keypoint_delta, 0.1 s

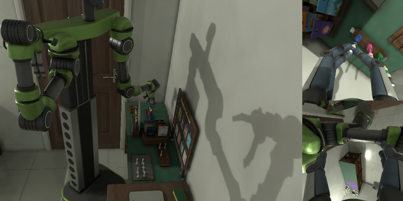R -393 463 908, 1 90 43, 8 42 -90, 126, tips 0 -75 146, 12 74 147, -12 74 147. L 121 1279 1780, 16 97 -19, -61 25 75, 0, tips 0 9 146, 12 -10 147, -12 -6 146. Base. Camera 2165, 5 56 82, 100 -9 0

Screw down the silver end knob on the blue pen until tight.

R500500500 L519500508478500490457500482t500501499i500506499m500496501 B500500500
